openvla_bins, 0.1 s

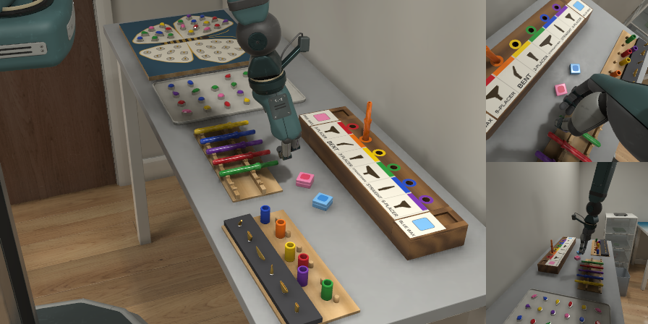R 76 -43 1283, -1 38 93, 32 88 -35, 15, tips 15 32 124, 21 62 125, 4 62 125. Base. Camera 747, -1 -84 -55

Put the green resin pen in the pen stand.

125 130 128 129 123 134 40 128 128 128 128 128 128 128 128 128 128 128 128
